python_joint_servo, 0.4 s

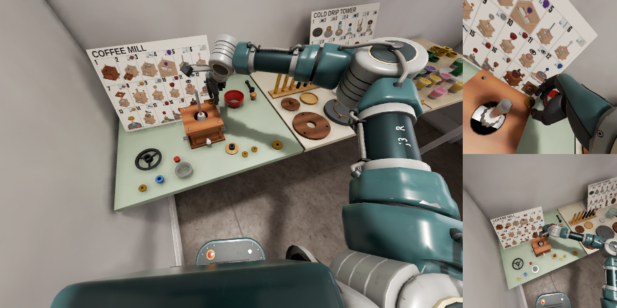R joints 99 24 -101 86 69 -59 56, 645 23 120, -1 1 -100, 97 26 0, 29, tips 15 25 124, 24 69 125, 6 69 125, -10 40 66, -21 39 59. Torso joints 565. Base. Camera 124 -9 513, 54 -3 -84, -7 -100 0
arm.servo_j([1.731, 0.420, -1.768, 1.509, 1.204, -1.032, 0.985])
arm.gripper.move(0.029)
arm.move_thumb(0.015, 0.025, 0.124)
arm.move_index(0.024, 0.069, 0.125)
arm.move_middle(0.006, 0.069, 0.125)
arm.move_ring(-0.010, 0.040, 0.066)
arm.move_little(-0.021, 0.039, 0.059)
torso.move(0.565)
base.move(0.000, 0.000, 0.000)

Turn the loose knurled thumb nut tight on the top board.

arm.servo_j([1.733, 0.389, -1.756, 1.579, 1.162, -1.083, 1.085])
arm.move_index(0.023, 0.069, 0.125)
arm.move_middle(0.006, 0.068, 0.125)
base.move(0.000, 0.000, 0.001)
